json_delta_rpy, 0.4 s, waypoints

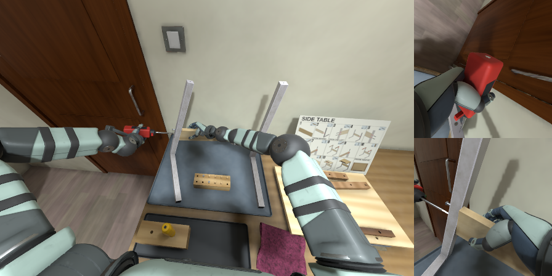R 630 149 173, -9 76 -65, 94 28 20, 39, tips 13 13 104, 17 65 105, 4 65 106, -11 66 102. L 589 369 234, 100 -3 2, -3 -38 93, 10, tips 18 -26 101, 18 -51 104, 4 -46 101, -10 -54 101. Base. Head 6 48. Camera 135 10 701, 67 6 -74, 10 -100 0

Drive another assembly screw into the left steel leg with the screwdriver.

{"right": {"position": {"x": -3.3, "y": 18.8, "z": -15.8}, "rotation": {"roll": 0.4, "pitch": 0.5, "yaw": -0.6}, "thumb": {"thumb_x": 0.1, "thumb_y": -0.3, "thumb_z": 0.0}, "index": {"index_x": 0.0, "index_y": 0.2, "index_z": 0.0}, "middle": {"middle_x": 0.0, "middle_y": 0.2, "middle_z": 0.0}, "ring": {"ring_x": 0.0, "ring_y": -0.2, "ring_z": 0.0}}, "left": {"position": {"x": -0.3, "y": -0.3, "z": 0.5}, "rotation": {"roll": 0.0, "pitch": 0.1, "yaw": 0.0}, "grip": 0.00, "thumb": {"thumb_x": 5.5, "thumb_y": -37.9, "thumb_z": -21.0}, "index": {"index_x": -3.3, "index_y": 32.4, "index_z": -16.3}, "middle": {"middle_x": -0.9, "middle_y": 2.1, "middle_z": -0.4}, "ring": {"ring_x": -0.4, "ring_y": 6.0, "ring_z": -1.8}}, "base": {"forward": 0.3, "left": 0.0, "turn_left": 0.0}}
